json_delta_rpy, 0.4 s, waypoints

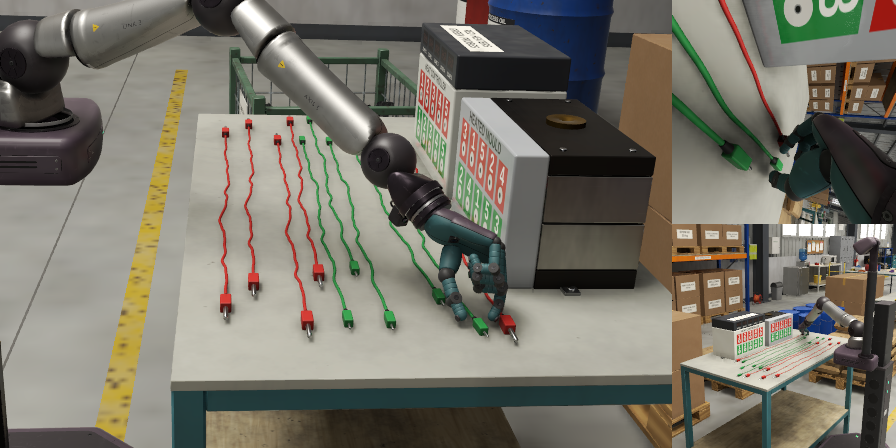R 694 -470 20, -4 -68 -73, 100 -6 0, 15, tips 15 26 124, 15 68 125, 7 45 72, -9 40 65, -21 39 59. Base. Camera 357 -1601 574, 12 93 -36, 99 -11 5

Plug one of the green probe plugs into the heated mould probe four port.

{"arm": {"position": {"x": 0.4, "y": -0.2, "z": 0.5}, "rotation": {"roll": 0.0, "pitch": -0.1, "yaw": 0.0}, "grip": 0.17, "thumb": {"thumb_x": -0.2, "thumb_y": -1.2, "thumb_z": 0.1}, "index": {"index_x": -0.6, "index_y": 0.4, "index_z": 0.5}, "middle": {"middle_x": -1.0, "middle_y": -1.1, "middle_z": 1.9}, "ring": {"ring_x": 0.0, "ring_y": 0.3, "ring_z": 1.2}, "little": {"little_x": 0.3, "little_y": 0.2, "little_z": -0.2}}}
